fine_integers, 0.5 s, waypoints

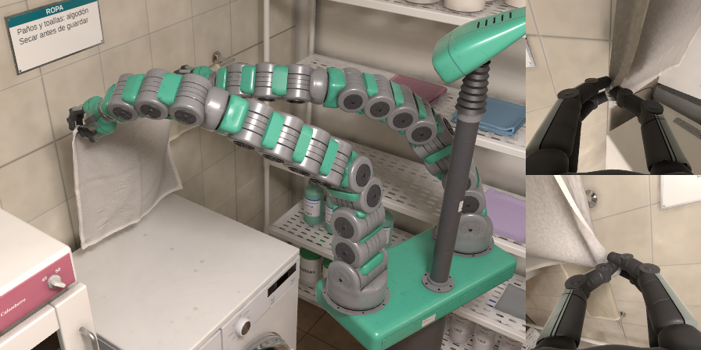R 618 445 1331, 88 39 -26, 31 -6 95, 0, tips 0 -1 145, 12 0 146, -12 13 147. L 499 764 1332, 77 29 -58, -54 -21 -82, 0, tips 0 3 145, 12 -11 148, -12 -12 146. Camera -899 1138 2051, 71 -46 -53, -55 -84 0
61773,44521,133083,13184,16627,14366,0,0,-62,14459,1151,0,14628,-1152,1309,14703,49932,76382,133217,-18666,12880,-6710,0,0,250,14484,1151,-1071,14756,-1152,-1198,14619

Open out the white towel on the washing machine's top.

63321,44438,132670,13152,16613,14348,0,0,2168,13022,1152,-1822,13546,-1151,-716,13790,51061,76817,132702,-18680,12815,-6666,0,0,-1992,13094,1152,1180,13713,-1152,489,13877
